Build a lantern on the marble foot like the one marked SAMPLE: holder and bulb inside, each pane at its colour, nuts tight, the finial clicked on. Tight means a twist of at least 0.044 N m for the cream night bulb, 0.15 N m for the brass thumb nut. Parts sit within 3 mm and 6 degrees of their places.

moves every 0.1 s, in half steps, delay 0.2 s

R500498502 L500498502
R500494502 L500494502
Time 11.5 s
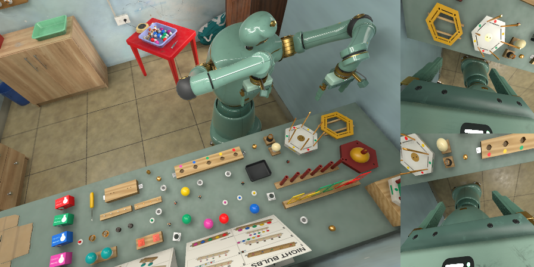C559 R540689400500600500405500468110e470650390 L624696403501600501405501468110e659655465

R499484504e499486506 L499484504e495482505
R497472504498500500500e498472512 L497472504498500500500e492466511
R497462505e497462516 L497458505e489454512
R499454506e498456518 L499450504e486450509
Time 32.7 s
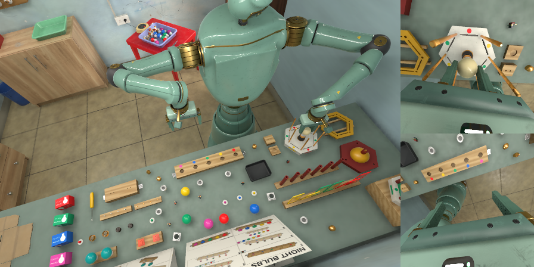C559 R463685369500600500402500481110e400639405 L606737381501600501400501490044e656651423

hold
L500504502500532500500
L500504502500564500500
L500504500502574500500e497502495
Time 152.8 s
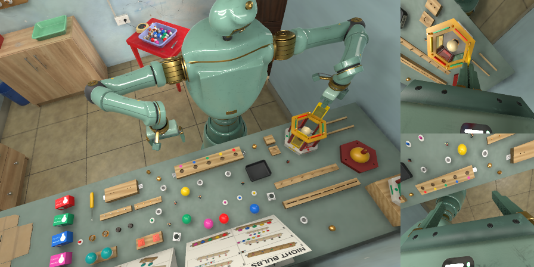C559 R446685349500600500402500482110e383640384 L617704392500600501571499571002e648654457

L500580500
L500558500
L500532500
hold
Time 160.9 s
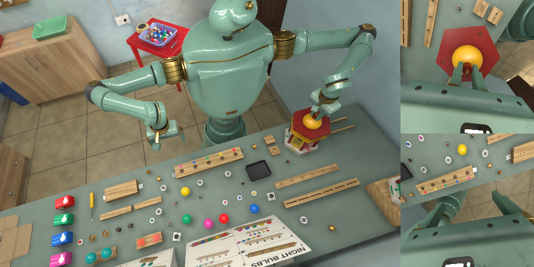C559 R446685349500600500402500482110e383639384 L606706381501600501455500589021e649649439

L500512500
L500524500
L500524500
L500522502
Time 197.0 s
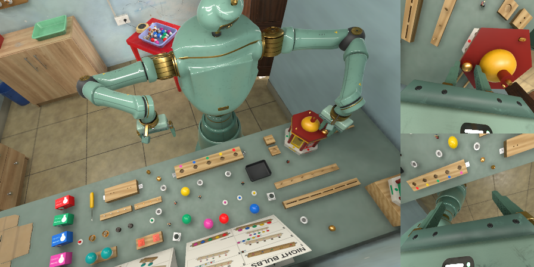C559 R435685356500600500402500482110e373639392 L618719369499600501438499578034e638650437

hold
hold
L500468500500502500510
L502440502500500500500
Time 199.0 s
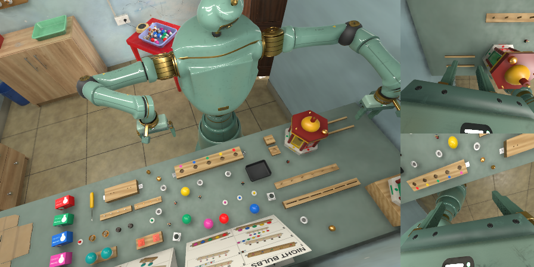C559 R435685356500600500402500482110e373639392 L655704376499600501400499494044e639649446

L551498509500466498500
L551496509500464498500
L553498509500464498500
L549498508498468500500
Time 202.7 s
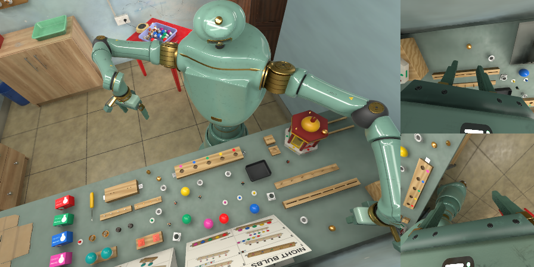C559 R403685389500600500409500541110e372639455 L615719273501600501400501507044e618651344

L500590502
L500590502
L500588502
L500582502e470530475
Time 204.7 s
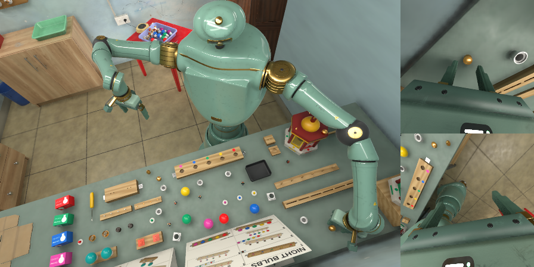C559 R403685390500600500409500541110e372639455 L614753273501600501423500564044e609663336

L500498498498534500500
L500500498500534500500
L498500500500534500500
L498498500500534500500
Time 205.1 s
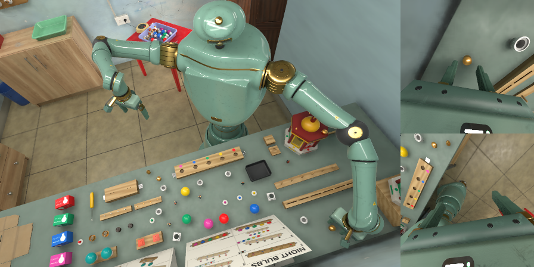C559 R403685390500600500409500541110e372639455 L614752272501600500443500582044e609664336

L498498498500536500500e495496495
L498500498500532500500
L498498498500518500500
L500498500
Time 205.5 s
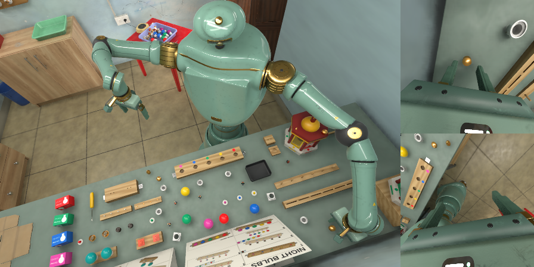C559 R403685390500600500409500541110e372640455 L613752272501600501467500595044e608664336

hold
hold
L502514502
L502528502
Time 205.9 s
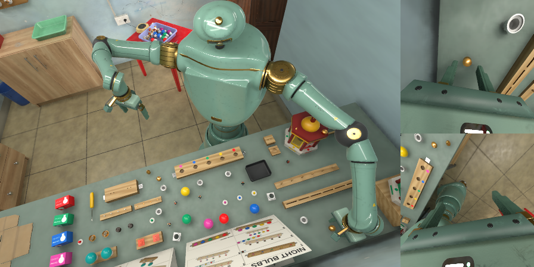C559 R403685390500600500409500541110e372639455 L613752272501600501472499596044e608664336

L502534500500502500500
L500532500
L500518500
L500504500
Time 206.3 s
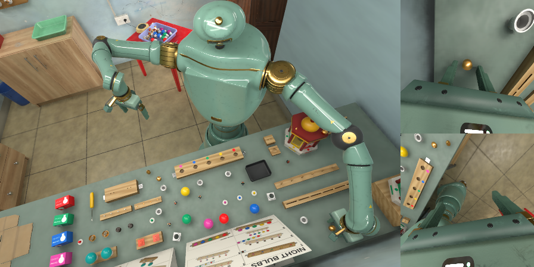C559 R403685389500600500409500541110e372640455 L613759272501600501473499596044e605668334

hold
hold
L500500500500500500460
L500500500500500500460
L500498500500500500468
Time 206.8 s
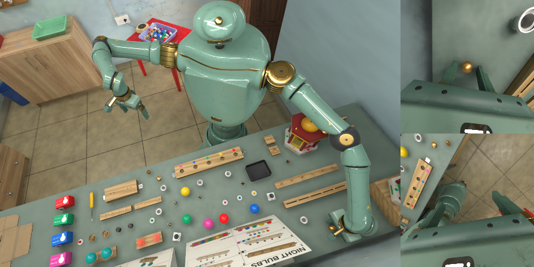C559 R403685390500600500409500541110e372639455 L613760272501600501473499596032e605669334

hold
L504494503500498500500
L515466507500488500500
L529436510500478500500
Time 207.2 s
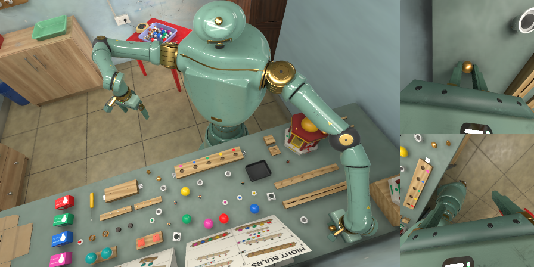C559 R403685389500600500409500541110e372640455 L613760272501600501472499596023e605668334

L538424514500470500500
L545426518500466500500
L547430518500464500500
L549432518500462500500
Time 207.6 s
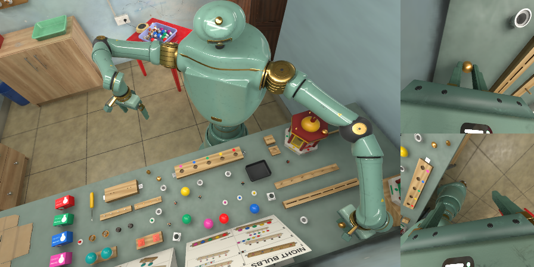C559 R403685390500600500409500541110e372639455 L621745275501600500453500588023e614660340

L547432518502462500500
L547432518502464500500
L547432518500464500500
L548434516500464500500
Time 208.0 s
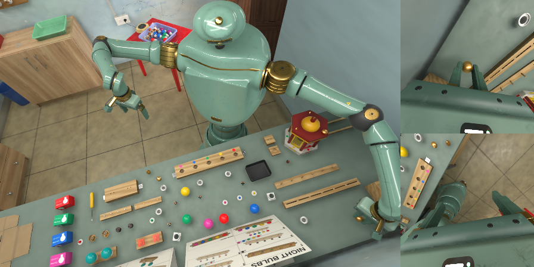C559 R403685390500600500409500541110e372639455 L630731278501600501432500573023e620656346

L548434516500464500500
L547432518500462500500
L547432518500462500500
L549432518502464500500
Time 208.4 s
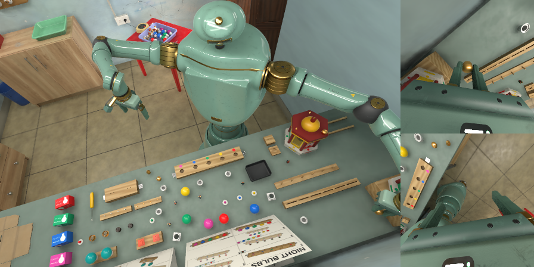C559 R403685390500600500409500541110e372639455 L642715283501600500412501548023e625652353

L547434518502464500500
L544440515500466498500
L527462510500480498500
hold
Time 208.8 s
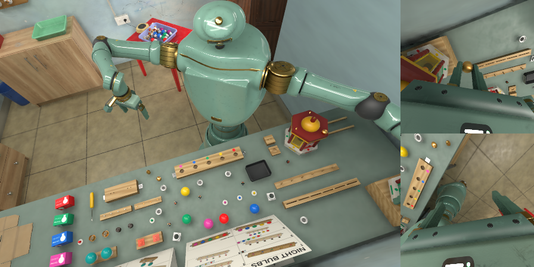C559 R403685390500600500409500541110e372639455 L653700286501600500402500522023e625650353

hold
L500500500500500500500
hold
B500496502
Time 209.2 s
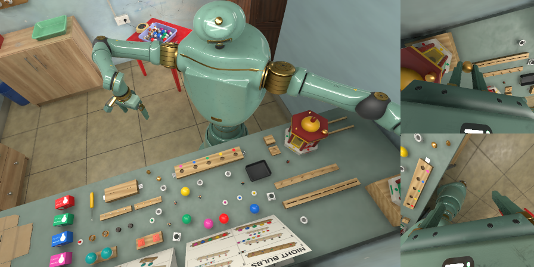C559 R403685389500600500409500541110e372639455 L654699287501600501402501519023e625650353

B500490507
B499482513
L496496501 B499475518
B499468523
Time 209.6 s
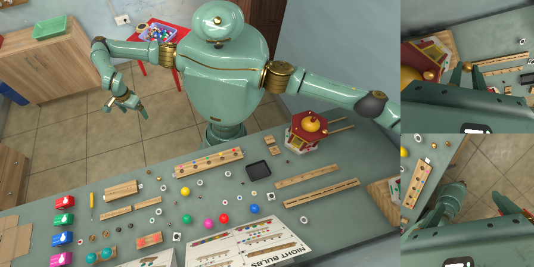C559 R401685389500600500408500539110e368639454 L653699292501600501401500517023e623650357

B499462528
B499458531
B499452535
B499448538
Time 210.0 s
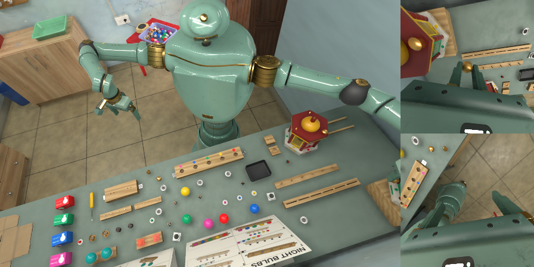C559 R390685387500600500405500531110e352639448 L650699311501600501400501509023e614650374

B498444541
B498442542
B499441542
B499441543
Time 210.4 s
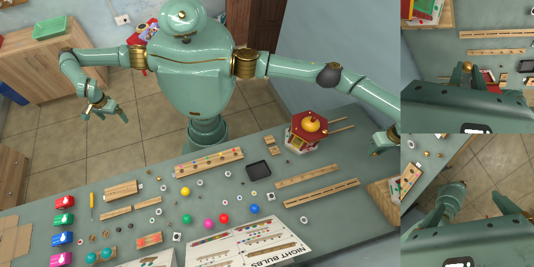C559 R374685383500600500402500519110e329639439 L641699339501600501400501496023e599650397

B499442543
B499444541
B499446539
B499449537
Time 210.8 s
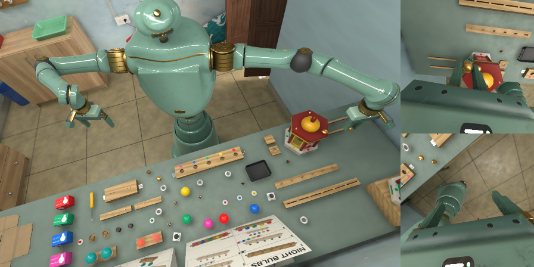C559 R359685376500600500400500506110e307639425 L629699367501600501401501483023e579650419

B499453534
B499459530
B499465525
B499471521
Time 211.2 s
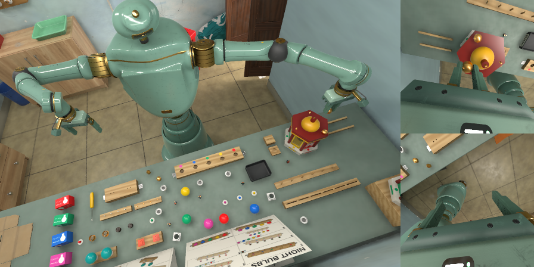C559 R346685368500600500400500495110e290639412 L616698388501600501404501473023e561650435

B499478516
B499485511
B499492506
hold
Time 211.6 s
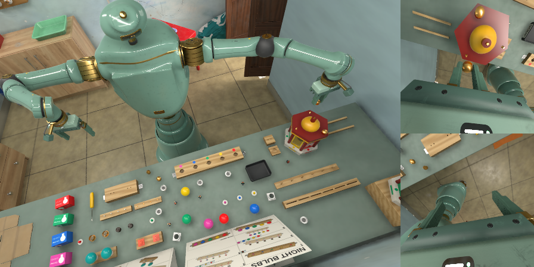C559 R341685364500600500400500490110e282639406 L609698398501600501405501468023e552650442

hold
hold
hold
hold
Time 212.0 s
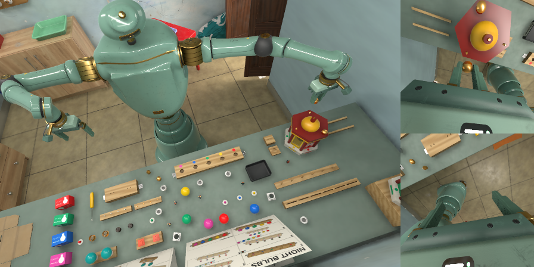C559 R341685364500600500401500490110e281639405 L609699399500600501405501468023e551650442

hold
L500506500
L504536499
L506568499
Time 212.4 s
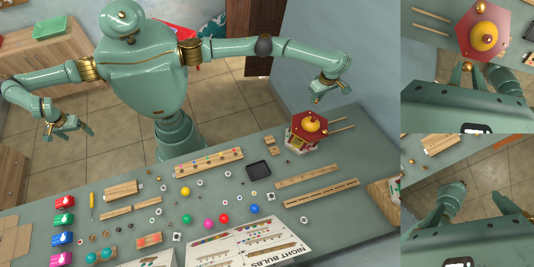C559 R341685364500600500401500490110e281639405 L609699399500600501405501468023e552650442

L506572499
L504560501
L500532500
L500508502
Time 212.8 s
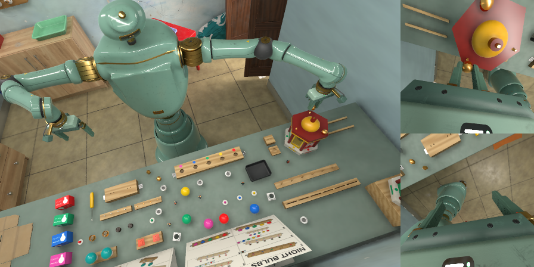C559 R341685364500600500401500490110e281640405 L610714399500600501405501468023e551653440

L500500502500502500500
hold
L500498500500500500500
hold
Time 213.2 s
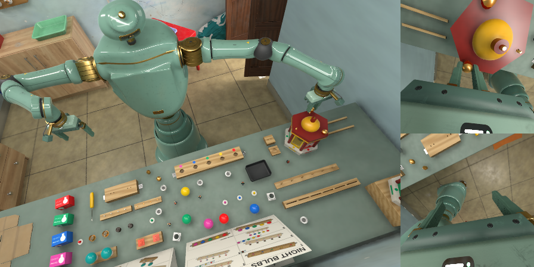C559 R341685364500600500401500490110e281639405 L610715399500600501405501469023e551653440

L498502502
L498508502
L500512500
L500514500
L500514500
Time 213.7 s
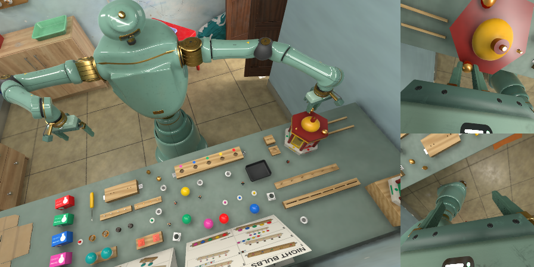C559 R341685364500600500401500490110e281639405 L610716399500600501405501469023e551653441

L500512500
L500506500
hold
hold
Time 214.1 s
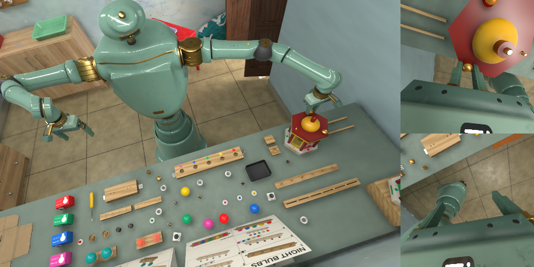C559 R341685364500600500401500490110e281639405 L610719399500600501405501468023e551654440

L500504502500544500500
L500504502500588500500
L500504502500602500500
L500504502500606498500
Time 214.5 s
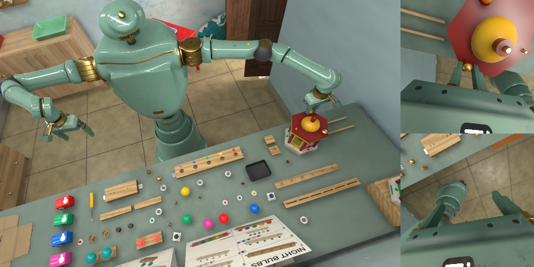C559 R341685364500600500401500490110e281639405 L610719399500600500400500491023e551654439

L500504502500606498500
L500504502502604498500
L500504502502606498500
L500504502502606500500
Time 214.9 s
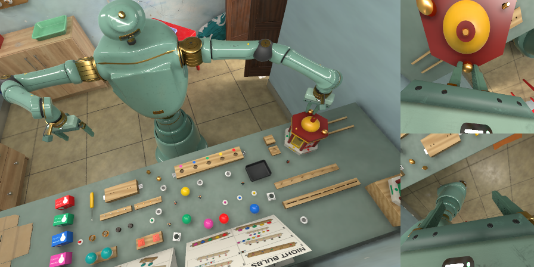C559 R341685364500600500401500490110e281639405 L610719398500600500423500564023e551654439

L498504502502604500500
L498504502500604500500
L498504502500606500500
L498504502502606500500
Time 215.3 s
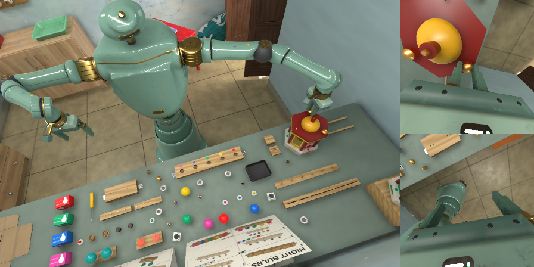C559 R341685364500600500401500490110e281639405 L611719398501600501482499598023e551655439

L498504502502606500500
L498502502500598500500
L497502504500562500500
hold
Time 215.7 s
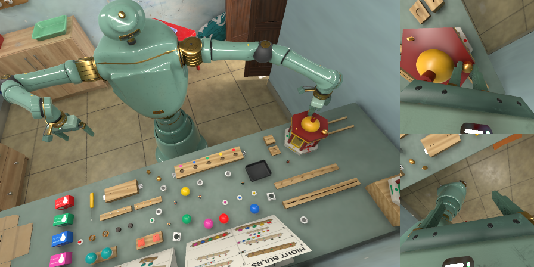C559 R341685364500600500401500490110e281640405 L610719398500600501565499576023e551655439

hold
hold
L500504502502502500510
L500504502502502500509
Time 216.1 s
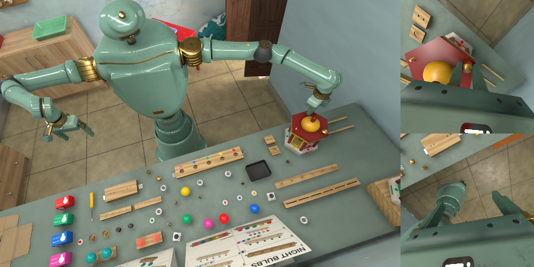C559 R341685364500600500401500490110e281639405 L610719398500600500577500563023e551655439

L500500502500500500500
hold
L500498502500476500500
L498498500500432500500
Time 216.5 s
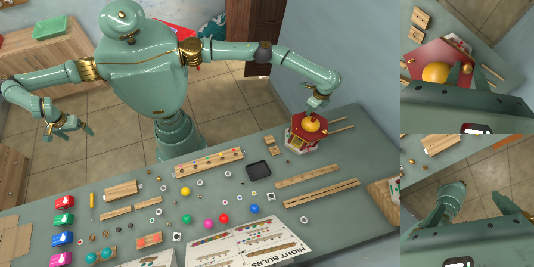C559 R341685364500600500401500490110e281639405 L610720398500600501578499563032e551655439

L498498500500402500500
L500498500500394500500
L500500502500394500500
L500500502500394500500
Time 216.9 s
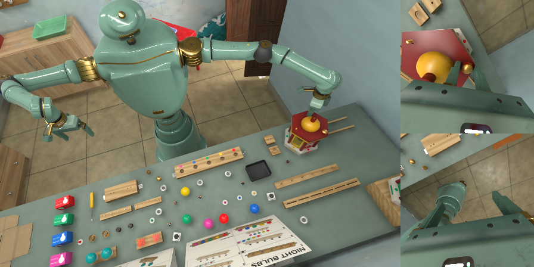C559 R341685364500600500401500490110e281639405 L610720398500600501533499594032e551655439

L500498500500394500500
L500498500500394500500
L500498500500392500500
L500498502500392500500
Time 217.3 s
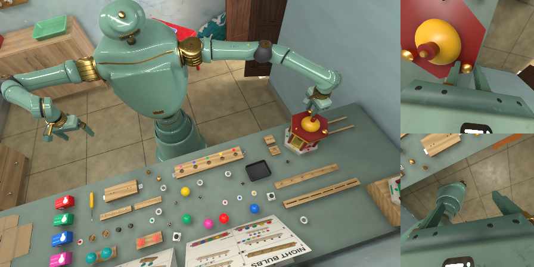C559 R341685364500600500401500490110e281639405 L610720398500600501464499593032e551655439

L500498502500394500500
L500498500500394500500
L498500500500394500500
L500500502500394500500
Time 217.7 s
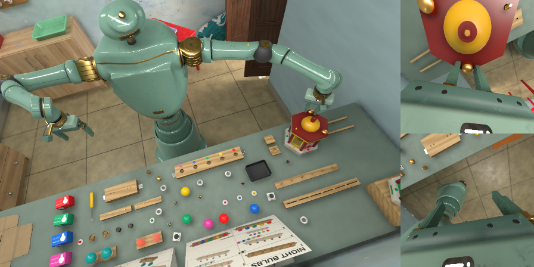C559 R341685364500600500401500490110e281639405 L610719399501600501404500526032e551655439

L500498502498394500500
L498498500498394500500
L500498500500394502500
L500498500500394502500
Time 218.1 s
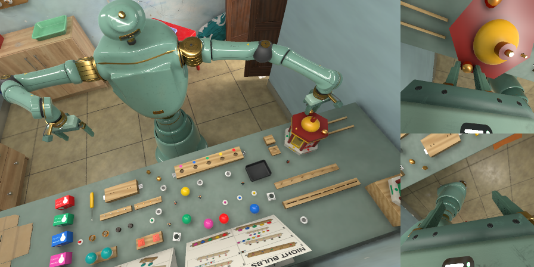C559 R341685364500600500401500490110e281639405 L610719399501600501415501447032e551655440

L500498500500394500500
L500498502500394500500
L500500502498392500500e501492504
L500500502500394500500
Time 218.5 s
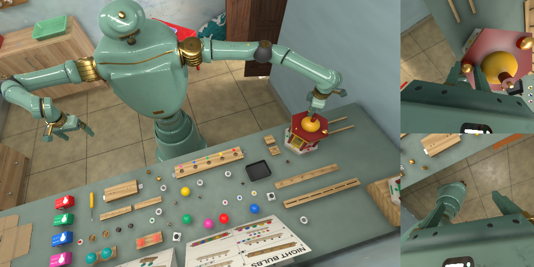C559 R341685364500600500401500490110e281639405 L610719398500600501480501402032e551656439

L500498500500420502500
L498498500500462500500
hold
hold
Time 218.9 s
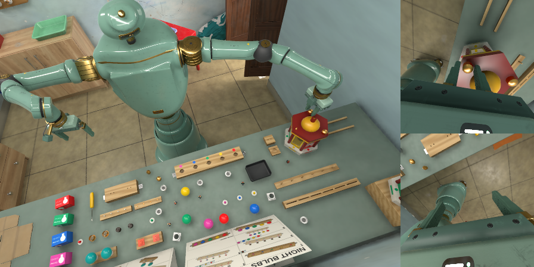C559 R341685364500600500401500490110e281639405 L610719399500600501543501410032e551655439

L500500500498500500500
hold
hold
L500498500500500500468
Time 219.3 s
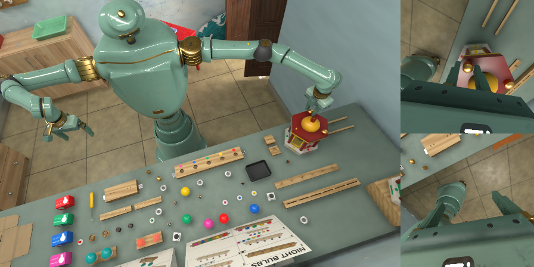C559 R341685364500600500401500490110e281639405 L610719399501600501547500412032e551655440

hold
hold
hold
L500500502500526500500
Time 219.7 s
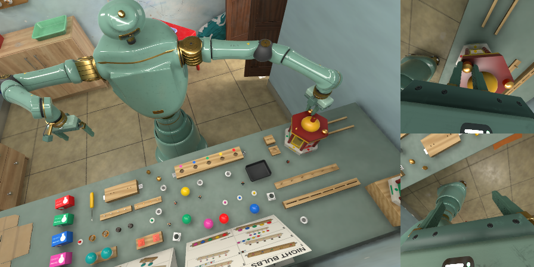C559 R341685364500600500401500490110e281639405 L610719398501600501547500412023e551655440

L500500502500570500500
L500500502502596500500
L500500502502606500500
L500500502500608500500
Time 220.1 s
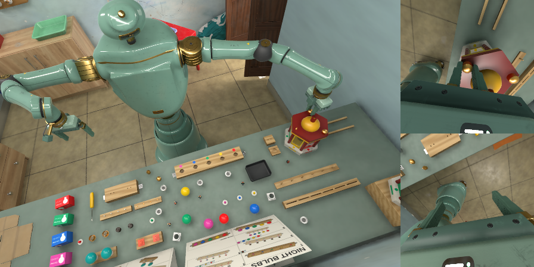C559 R341685364500600500401500490110e281639405 L610719398501600501513501401023e551655440

L500500502500606500500
L500500502500608498500
L500500502500608498500
L500500502502606500500
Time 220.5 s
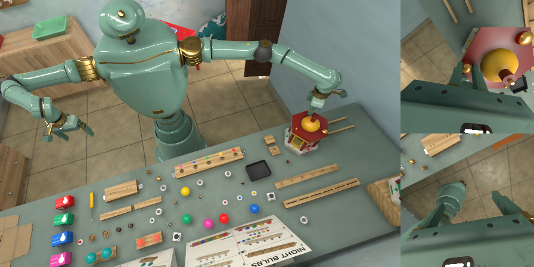C559 R341685364500600500401500490110e281639405 L610719398500600500437500422023e551655440

L500500502502606498500
L500500502500608498500
L500500502500608498500
L500500502500608498500
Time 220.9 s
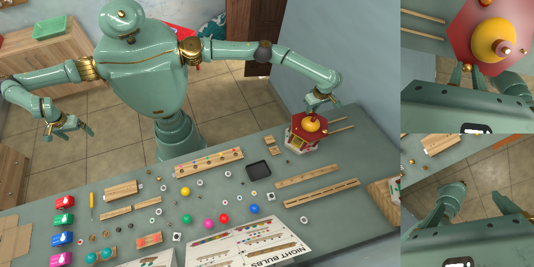C559 R341685364500600500401500490110e281639405 L610719398500600501400500494023e551655440

L500500502500608498500
L500500502500608498500
L500500502500608498500
L500500502500608498500
